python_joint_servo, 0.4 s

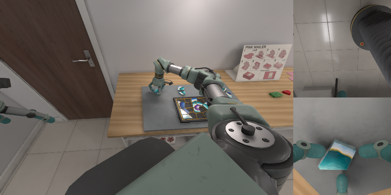R joints 64 51 -69 74 -138 103 71, 545 -411 30, 0 0 -100, -13 99 0, 52, tips 0 -34 136, 30 17 135, -30 17 135. L joints 107 49 -81 120 -116 129 -62, 395 220 316, 0 0 -100, 0 -100 0, 142, tips 0 82 147, 71 -41 147, -71 -41 147. Torso joints 427. Base. Head -31 48. Camera 94 -41 611, 57 -34 -75, -51 -86 0
right.servo_j([1.109, 0.882, -1.201, 1.283, -2.409, 1.800, 1.239])
right.gripper.move(0.052)
right.move_thumb(0.000, -0.034, 0.136)
right.move_index(0.030, 0.017, 0.135)
right.move_middle(-0.030, 0.017, 0.135)
left.servo_j([1.860, 0.853, -1.408, 2.095, -2.018, 2.252, -1.079])
left.gripper.move(0.142)
left.move_thumb(0.000, 0.082, 0.147)
left.move_index(0.071, -0.041, 0.147)
left.move_middle(-0.071, -0.041, 0.147)
torso.move(0.427)
base.move(0.000, 0.000, 0.000)
head.move(-0.539, 0.839)

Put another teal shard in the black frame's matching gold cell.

right.servo_j([1.090, 0.872, -1.197, 1.268, -2.410, 1.775, 1.245])
right.move_index(0.030, 0.017, 0.136)
head.move(-0.537, 0.838)
